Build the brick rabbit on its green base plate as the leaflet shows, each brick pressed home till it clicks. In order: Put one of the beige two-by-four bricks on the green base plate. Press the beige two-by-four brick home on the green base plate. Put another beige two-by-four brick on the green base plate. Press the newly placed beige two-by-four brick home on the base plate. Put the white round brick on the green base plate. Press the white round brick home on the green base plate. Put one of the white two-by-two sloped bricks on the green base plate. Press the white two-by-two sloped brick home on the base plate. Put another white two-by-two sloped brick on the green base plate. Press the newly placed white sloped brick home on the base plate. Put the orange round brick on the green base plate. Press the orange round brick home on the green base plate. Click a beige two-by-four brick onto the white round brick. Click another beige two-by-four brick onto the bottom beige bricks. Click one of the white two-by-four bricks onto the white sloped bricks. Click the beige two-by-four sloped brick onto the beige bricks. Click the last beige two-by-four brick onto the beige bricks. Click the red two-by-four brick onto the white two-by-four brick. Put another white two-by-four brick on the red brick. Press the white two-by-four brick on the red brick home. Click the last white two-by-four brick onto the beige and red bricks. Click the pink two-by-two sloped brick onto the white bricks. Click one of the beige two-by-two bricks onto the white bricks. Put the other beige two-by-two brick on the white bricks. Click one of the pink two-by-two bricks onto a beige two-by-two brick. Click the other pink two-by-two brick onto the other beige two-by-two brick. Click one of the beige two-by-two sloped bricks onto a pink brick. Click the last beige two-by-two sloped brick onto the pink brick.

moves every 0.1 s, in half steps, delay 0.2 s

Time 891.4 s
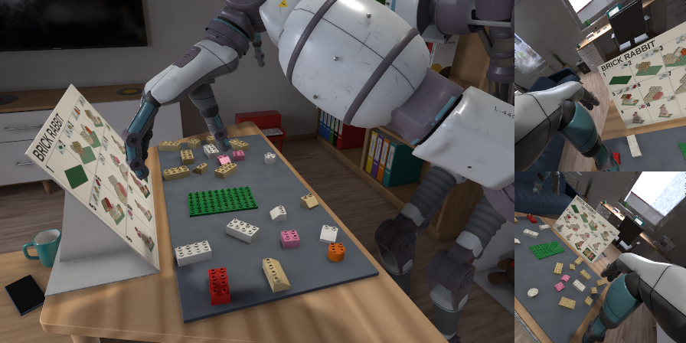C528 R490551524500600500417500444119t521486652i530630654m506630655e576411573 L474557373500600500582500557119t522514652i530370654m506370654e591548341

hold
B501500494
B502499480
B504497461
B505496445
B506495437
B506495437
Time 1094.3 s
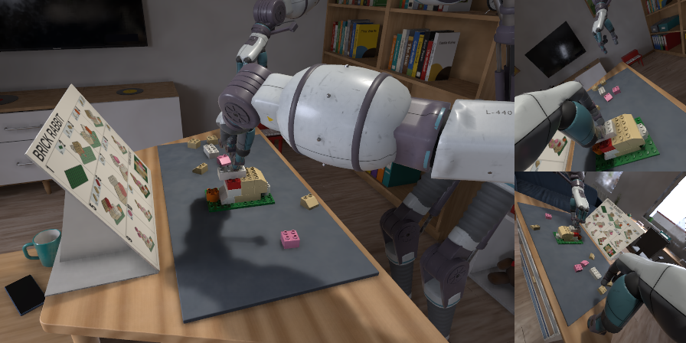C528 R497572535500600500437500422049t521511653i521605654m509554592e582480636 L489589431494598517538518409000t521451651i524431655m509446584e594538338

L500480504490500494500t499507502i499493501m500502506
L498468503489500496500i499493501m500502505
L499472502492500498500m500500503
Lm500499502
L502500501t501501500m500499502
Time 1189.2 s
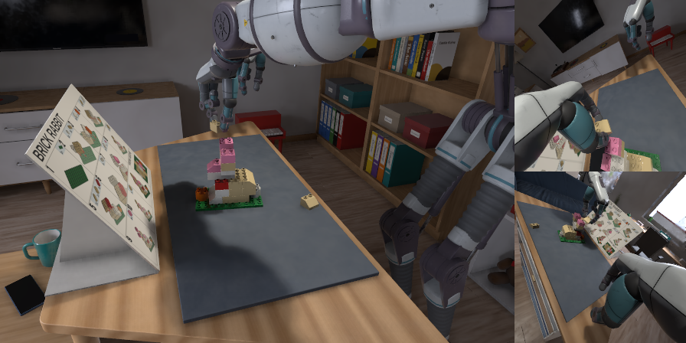C528 R496573537500600499437500422025t521527653i522589655m509554592e585483637 L479569445497600502560503420013t521466653i523420655m509444578e570496340

L510508485502544497500
L509510489501534498500e493518512
L507508492501522498500
hold
hold
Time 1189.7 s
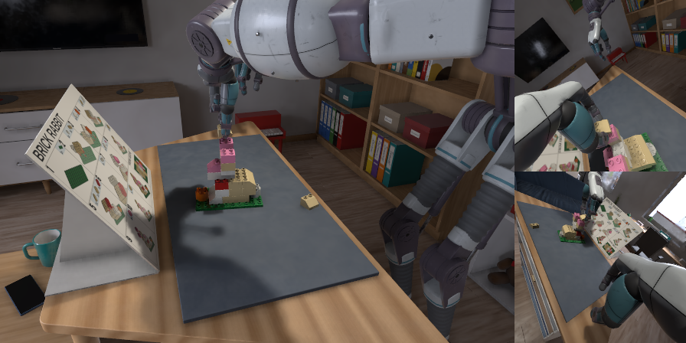C528 R496573537500600500437500422025t521527653i522589655m509554592e585483637 L483570440499600504522504403013t521466653i523420655m509444578e571503341

L500500500498502499500
hold
hold
L498508499
L497514498
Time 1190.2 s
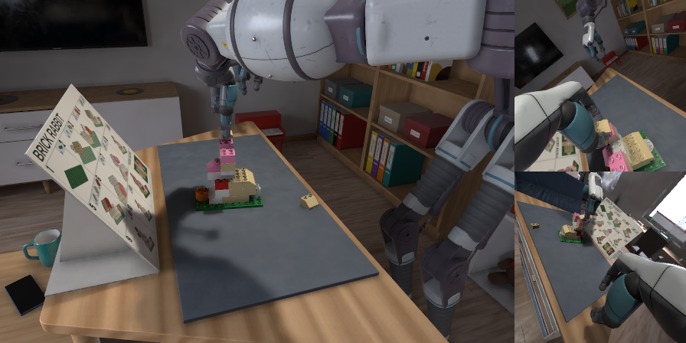C528 R496573537500600500437500422025t521527653i522589655m509554592e585483637 L483571439500600503517503401013t521466653i523420655m509444578e570504342

L497516498
L498514499
hold
hold
hold
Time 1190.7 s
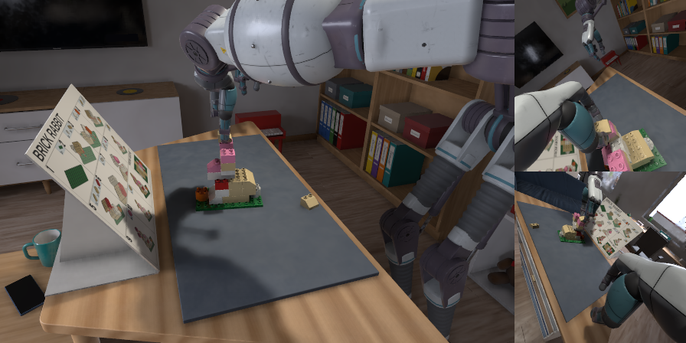C528 R496573537500600500437500422025t521527653i522589655m509554592e585483637 L482573439500600503517503402013t521465653i523420655m509444578e570505343

hold
L505504503499498502500
L508502507
L503502504499500502500
L496500500500504500500
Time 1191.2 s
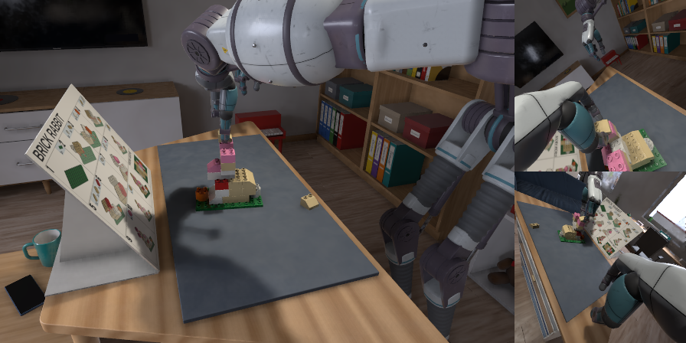C528 R496573537500600500437500422025t521527653i522589655m509554592e585483637 L483573440499600503518503402013t521466653i523420655m509444578e571505342

L499500497500502500500
L504500497500498500500
L503500502
L499502506500502500500
L496502500500502500500
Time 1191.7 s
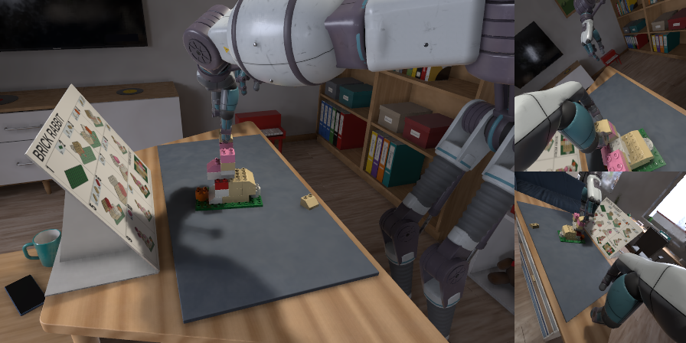C528 R496573537500600499437500422025t521527653i522589655m509554592e585483637 L483573440499600503517503402013t521465653i523420655m509444578e571505342

L497500494500498500500
L499502493
L503504499500500500500
L502508501
L500510500e499498502
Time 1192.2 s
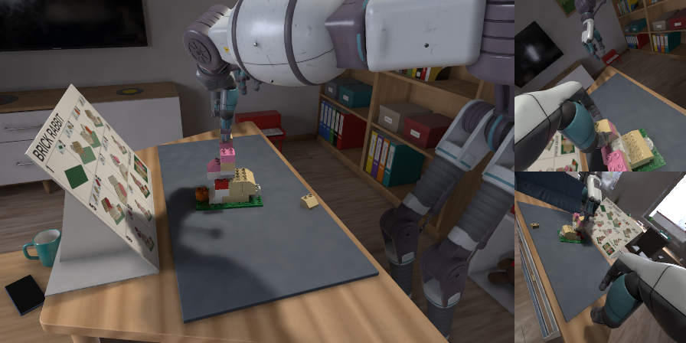C528 R496573537500600499437500422025t521527653i522589655m509554592e585483637 L483573439499600503518503402013t522465653i523420655m509444578e571505342

L499512497e500498500
L500514496
hold
hold
hold
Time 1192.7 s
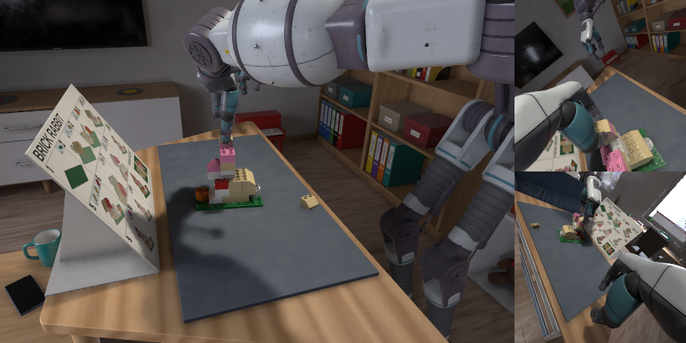C528 R496573538500600499437500422025t521527653i522589655m509554592e585483637 L483574440498600503517503402013t521465653i523419655m509444578e571505342

hold
L500512496t505473491i505527490
L500514496t505472491i505529490
L498514495i505529489
Lt504472491
L501514494
L503514495
L501508498
L500502500t504479494i504523493
Lt501493498i501508498
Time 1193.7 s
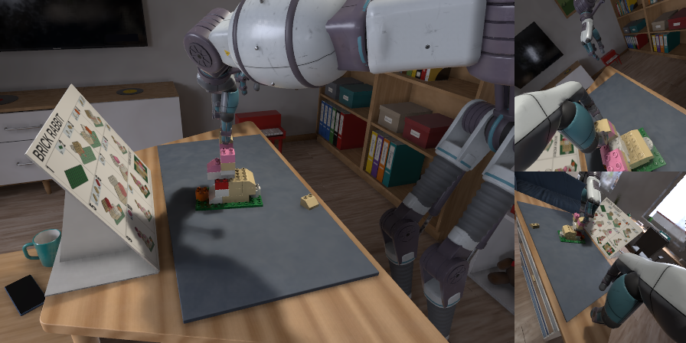C528 R496573538500600499437500422025t521527653i522589655m509554592e585483637 L483574439498600503517503402012t521464652i523419655m509444578e571505342

L500502500t500500499i500499500
Lt500501500
hold
Lt500501500i500500499
Lt500502500i499498500
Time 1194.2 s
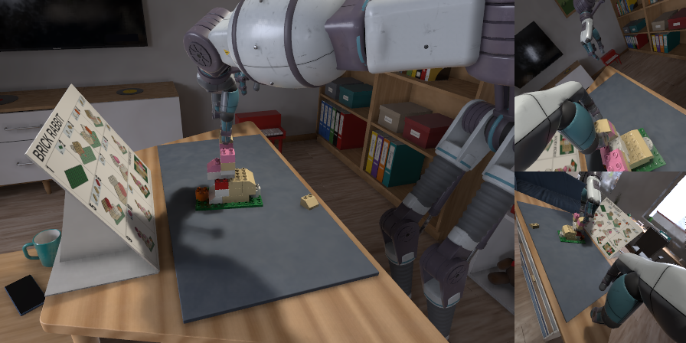C528 R496573537500600500437500422025t521527653i522589655m509554592e585483637 L483574439499600503517503402016t521466652i523417655m509444578e571505342

Lt500506500i499494500m500501504
Li499494500m500502508
Li499497500m500502509
Li500499500m500501509
Lt500501501m500500506
Lm500500503
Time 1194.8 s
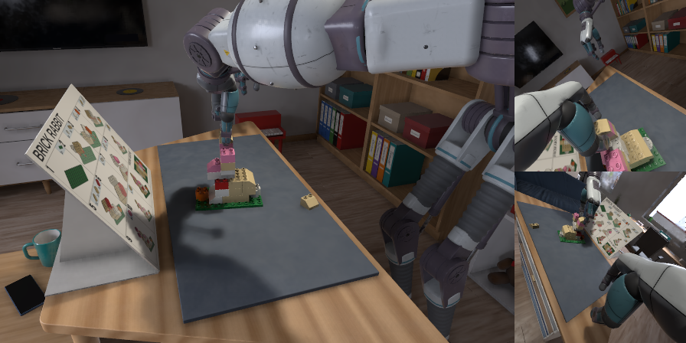C528 R496573537500600500437500422025t521527653i522589655m509554592e585483637 L483574439499600503517503402023t521472653i522411655m509446587e571505342

Lm499499502
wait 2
L500486500m500500501
L503472499500502500500i500501500
L514462496500510500500
L533468491500520500500i499500500e508486486
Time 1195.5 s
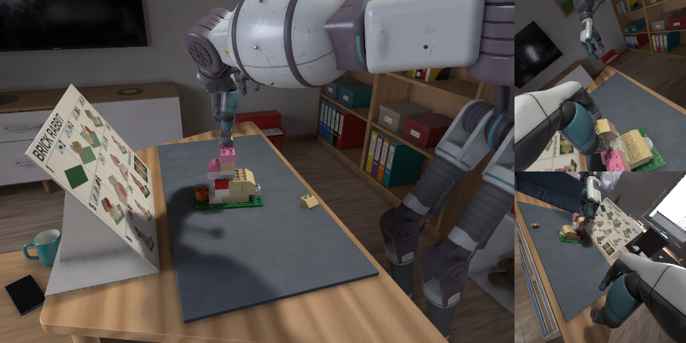C528 R496573537500600500437500422025t521527653i522589655m509554592e585483637 L483574440499600503517503402025t521473654i522410655m508446592e571505342

L553494483500534500500t500501500e516500484
L569524479501544498500i500499500e519518486
L579550477501550498500e519530490
L580560476499550497500
L581562478499550497500
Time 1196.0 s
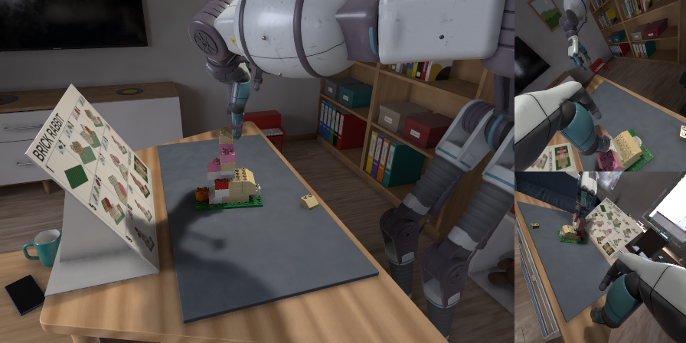C528 R496573537500600499437500422025t521527653i522589655m509554592e585483637 L493570437498600503496503400025t521474654i522410655m508446593e574504339

L581562478499550497500
L581562478499550497500e513526498
L581562478499550497500e510522499
L578560479499550497500e509520500
L573558479499546497500e509520500
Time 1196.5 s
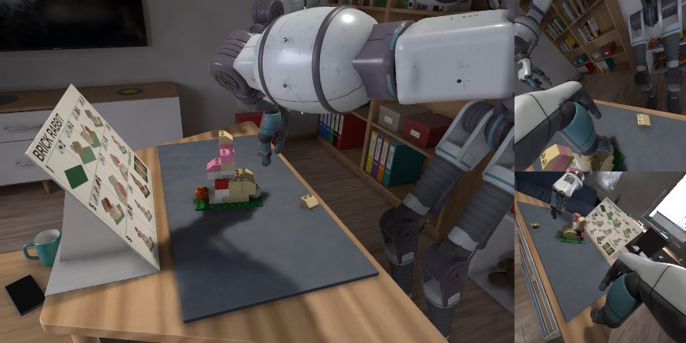C528 R496573537500600499437500422025t521527653i522589655m509554592e585483637 L515586431500600503450503413026t521474654i522410655m508446593e579513336

L563550482498540499500
L553542486498534499500
L540532490498526499500
L527524492499518497500
L515514497
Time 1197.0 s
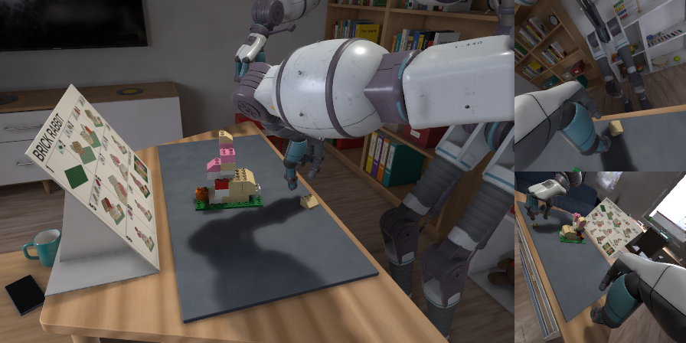C528 R496573537500600500437500422025t521527653i522589655m509554592e585483637 L530598426501600503425503434026t521474654i522410655m508446593e582517336

hold
hold
hold
L500514500
L501526498
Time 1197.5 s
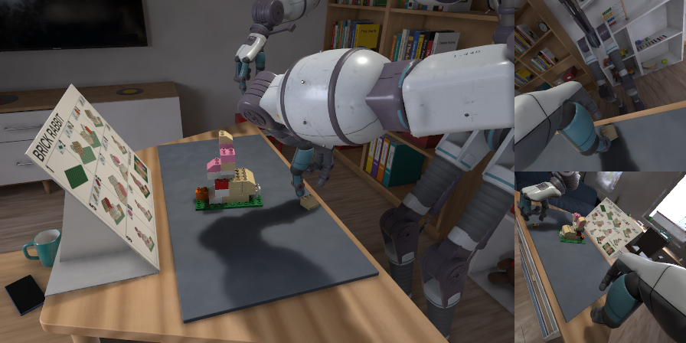C528 R496573537500600500437500422025t521527653i522589655m509554592e585483637 L534601425503600502420504440026t521474654i522410655m508446593e582518336

L501536498
L498534499e496510507
L500528500
L500516500
L500508500
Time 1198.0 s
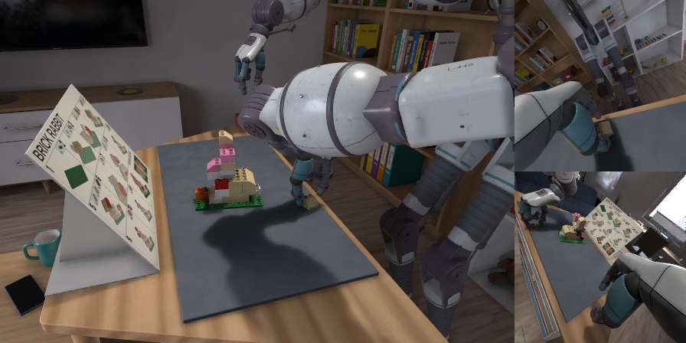C528 R496573537500600500437500422025t521527653i522589655m509554592e585483637 L534608425503600502420504440026t521474654i522410655m508446593e582521338

hold
hold
Lt501497500i500502500
Lt500494500i500505500
Lt500494500i500505500
Lt500495500i500505500
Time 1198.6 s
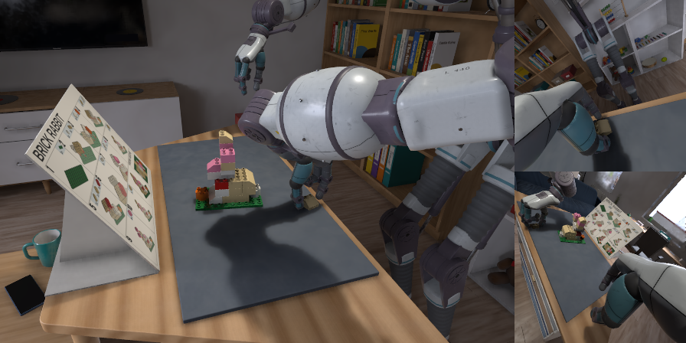C528 R496573537500600500437500422025t521527653i522589655m509554592e585483637 L534609425503600502420504440024t521473654i522411655m508446593e582522338

Lt500495500i500505500
Lt500495500i501505500
Lt500499500i500503500
Lt500493498i501508498m500500499
Lt501485496i502515496m500500496
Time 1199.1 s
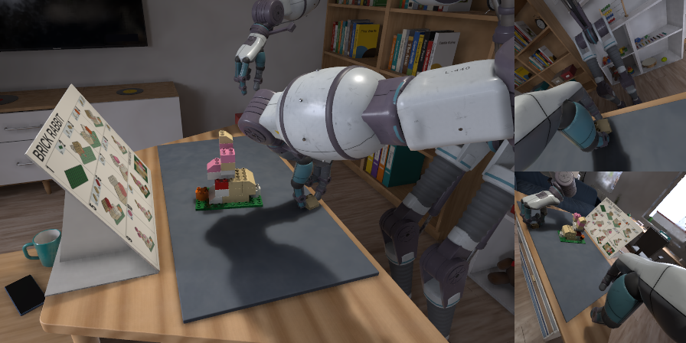C528 R496573537500600500437500422025t521527653i522589655m509554592e585483637 L534609425503600502420504440014t521466654i523417655m508446593e582522338

Lt502479493i503521493
Li503520494m500500496
Lt502479494i503521494m500500496
Lm500500496
Lm500500496
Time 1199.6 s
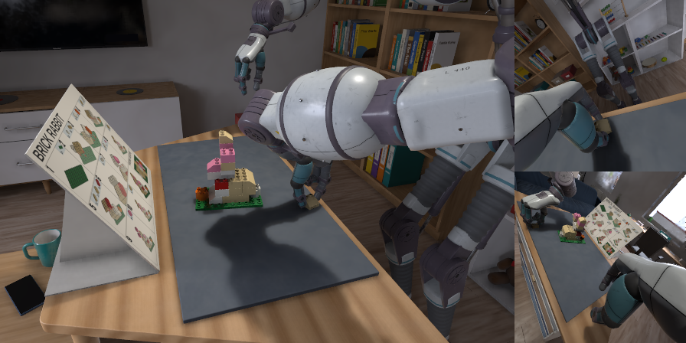C528 R496573537500600500437500422025t521527653i522589655m509554592e585483637 L534609425503600502420504440012t521465653i523419655m508446588e582522338

hold
Lt503479494m500500496
L500492500
L498476499500498500500m500500496
L485460498500490500500
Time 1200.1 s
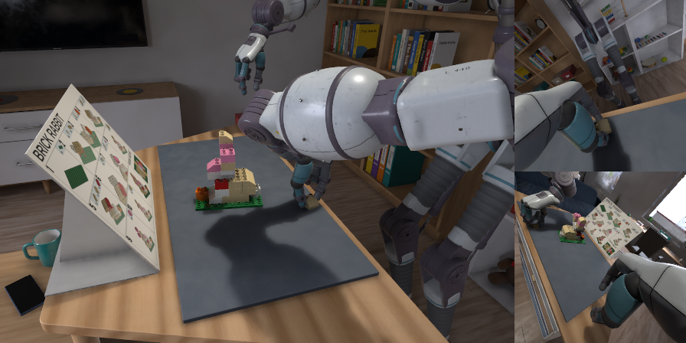C528 R496573537500600500437500422025t521527653i522589655m509554592e585483637 L534609425503600502420504440012t521465653i523419655m509446581e582522338

L467452498500480500500m500499498
L446446498500468500500e498474492
L433438497500458500500e496468491
L421428497500450500500
L420428497500448500500
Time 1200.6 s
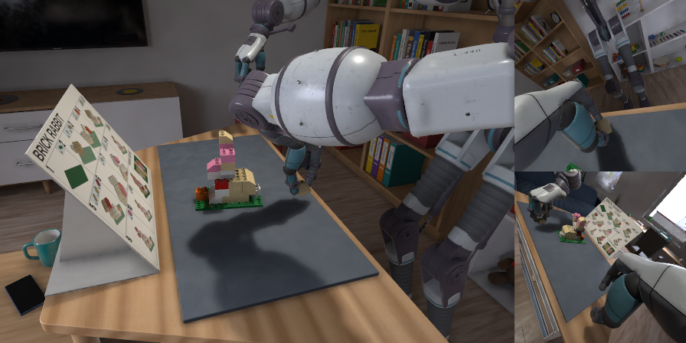C528 R496573537500600499437500422025t521527653i522589655m509554592e585483637 L524596425502600502434503425013t521465653i523419655m509445579e581516336

L418426496500448500500
L418426496499448502500e496464491
L418428496501446503500e496462491
L420428497501448503500e495462493
L424444497502450501500e495472497
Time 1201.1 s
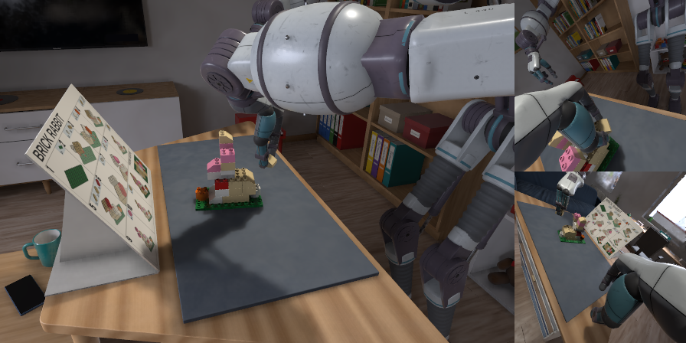C528 R496573537500600500437500422025t521527653i522589655m509554592e585483637 L506580424502600502470503405013t521465653i523419655m509445579e580510334

L429464497501454503500e493480501
L438488496501460503500e495492502
L452506496501470503500e494498503
L470512500499480502500
L487508499
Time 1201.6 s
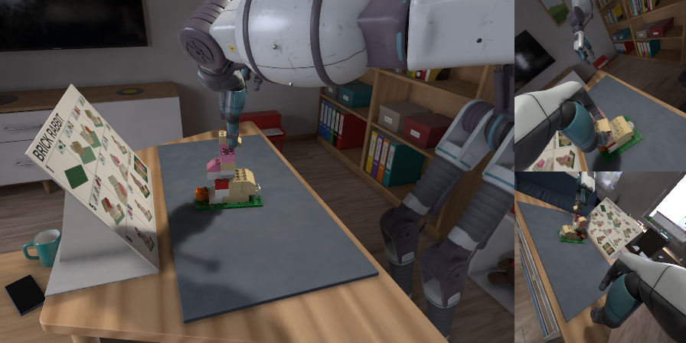C528 R496573537500600500437500422025t521527653i522589655m509554592e585483637 L488569423501600503509503400013t521465653i523419655m509445579e578503334

L497502501
hold
hold
L503508504
L503516506502502501500
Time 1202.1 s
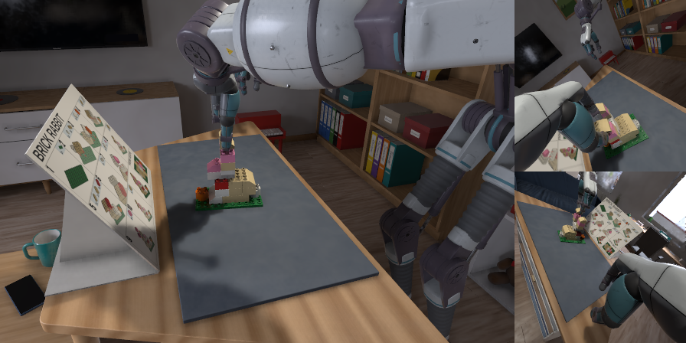C528 R496573537500600500437500422025t521527653i522589655m509554592e585483637 L485571423500600503515503401013t521465653i523419655m509445579e578503335

L504518505
L502514501500500500500
L500506500
hold
hold
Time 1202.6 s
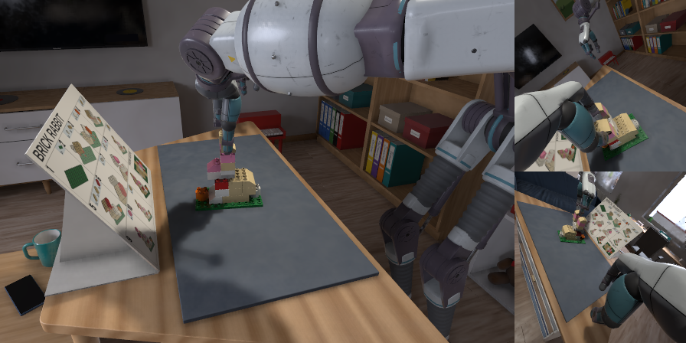C528 R496573537500600500437500422025t521527653i522589655m509554592e585483637 L486573424499600503515503401013t521465653i523419655m509445579e578505335

L500506500
hold
L498504499
L494502494500498500500
L494502494500500500500
L502502497500504500500
L503502502
L496502503500498500500
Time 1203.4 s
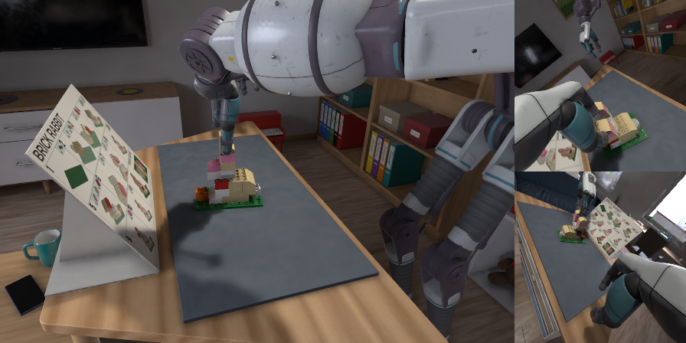C528 R496573537500600500437500422025t521527653i522589655m509554592e585483637 L485573423499600503515504401013t521465653i523419655m509445579e578505335

hold
L500502496500502500500
L505502496
L503502504500498500500
L501502507
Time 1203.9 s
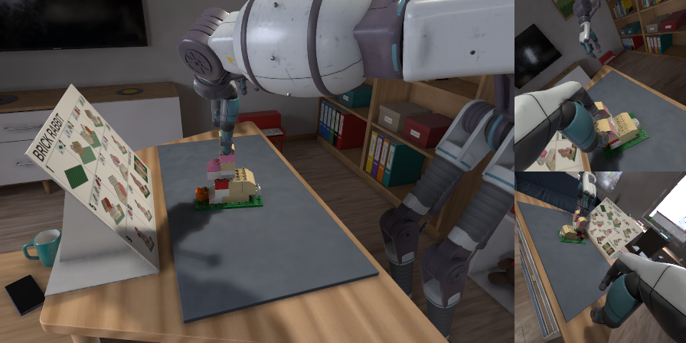C528 R496573537500600500437500422025t521527653i522589655m509554592e585483637 L485573424499600504514504401013t522465653i523419655m509445579e578505335

L499502502
L498506499501502498500
L500508500t504479494
L499512502
L501514503
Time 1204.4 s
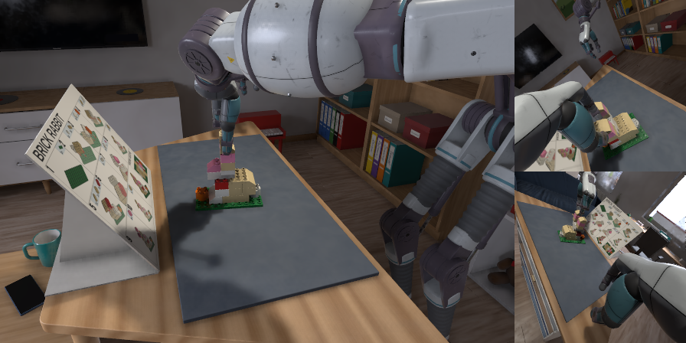C528 R496573537500600500437500422025t521527653i522589655m509554592e585483637 L485574424499600504514504401013t521465653i523419655m509445579e578506335

L501514503
hold
hold
L500514504t504475492i504524492
L500516504t504471490i505528490
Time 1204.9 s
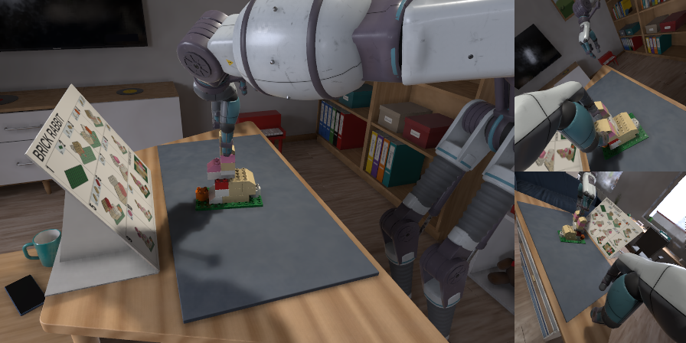C528 R496573537500600500437500422025t521527653i522589655m509554592e585483637 L485574424500600504514504401013t522465653i523419655m509445579e577506336

L500516504t504470490
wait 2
L503514504
L502508501e501494498
L503504499t503477493i503521493e499492497
L501502498t501492498i501507498e501496498
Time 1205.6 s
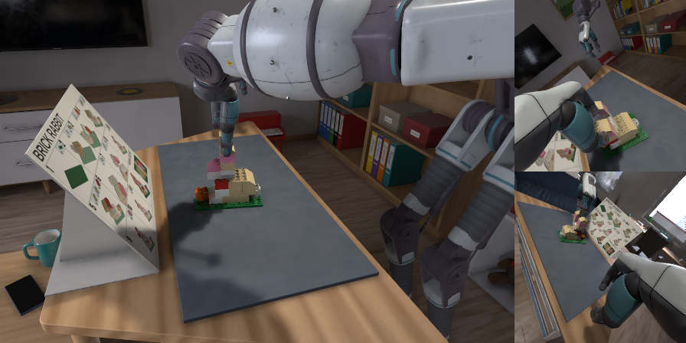C528 R496573537500600500437500422025t521527653i522589655m509554592e585483637 L485575424499600504514504401013t522465653i524420654m509445579e577506336

Lt500501500i501500500e500502500
Li501500500
Lt500501500i500500499
Lt500501500i499500500
Lt500503500i499498500
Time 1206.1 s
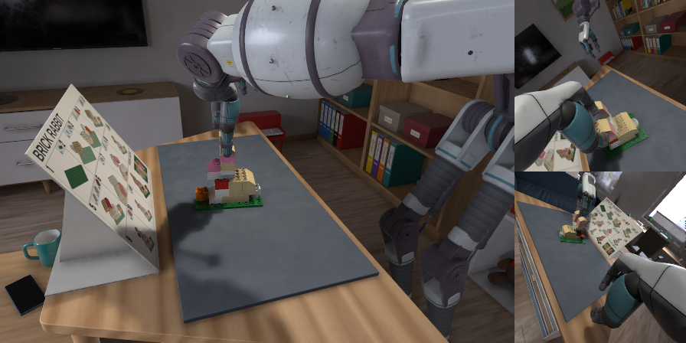C528 R496573537500600500437500422025t521527653i522589655m509554592e585483637 L485575424500600504514504401016t522467653i524418655m509445579e577505336

Lt500506500i499494500m500501504
Li499493500m500502508
Lt500503500i499496500m500501510
Lm500500508
Lm500499506
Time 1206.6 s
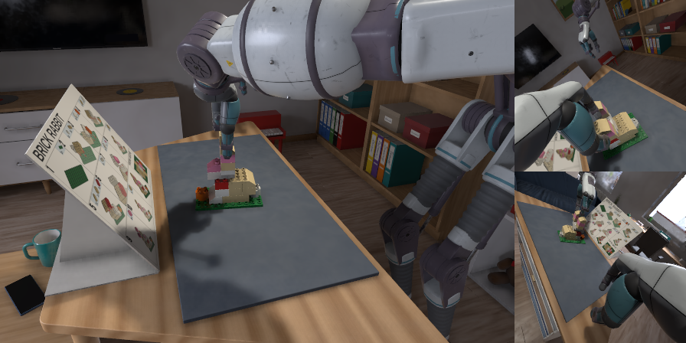C528 R496573537500600500437500422025t521527653i522589655m509554592e585483637 L485575424500600504514504401024t522473653i522411655m509446584e577505335

Lm500500503
Lm500500502
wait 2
L500486500497500501500m500499501
L503470499
L509456491498498499500
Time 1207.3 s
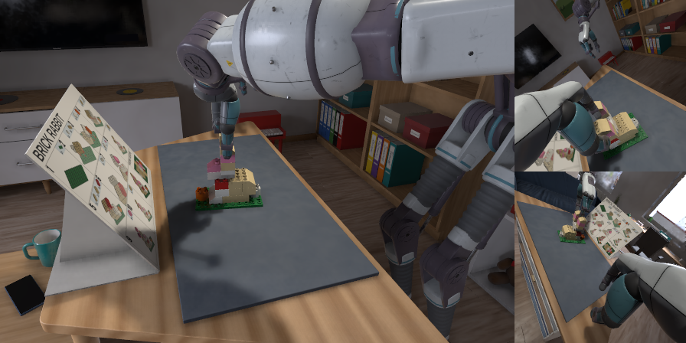C528 R496573537500600500437500422025t521527653i522589655m509554592e585483637 L485575424500600504514504401024t522473653i522411655m509446592e577505335

L522458480500494500500
L543468460500488500500
L563482441500484500500e575478439
L575492432498480499500e589478435
L577492428498480499500e595480436
